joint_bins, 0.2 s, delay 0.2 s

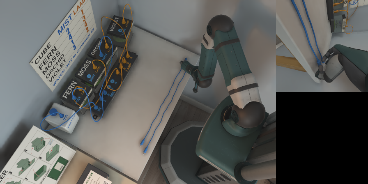R joints 40 71 127 -72 -52, 378 -290 12, 3 -64 -76, 100 -1 4, 7, tips 17 31 105, 18 63 107, 6 43 73. Torso joints 725. Base. Camera 253 470 1361, 19 -31 -93, -83 -56 2

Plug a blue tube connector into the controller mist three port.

128 129 127 128 128 26 128 128 128 128 128 128 128 128 128 128 128 128 128
